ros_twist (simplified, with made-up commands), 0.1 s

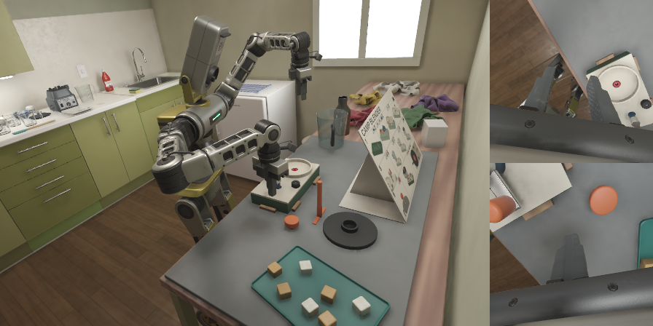R 406 -276 1075, 0 0 -100, 86 -50 0, 0. L 435 163 1265, -2 16 -99, 50 -85 -15, 42. Base. Camera 620 -995 1589, -34 82 -47, 94 32 -12

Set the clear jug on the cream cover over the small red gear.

right_twist: {linear: {x: 0.000, y: 0.000, z: 0.000}, angular: {x: 0.00, y: 0.00, z: 0.00}}
right_gripper: {position: 0.000}
left_twist: {linear: {x: 0.178, y: 0.050, z: -0.182}, angular: {x: 0.50, y: -0.34, z: 1.50}}
left_gripper: {position: 0.042}
cmd_vel: {linear: {x: 0.000, y: 0.000}, angular: {z: 0.00}}
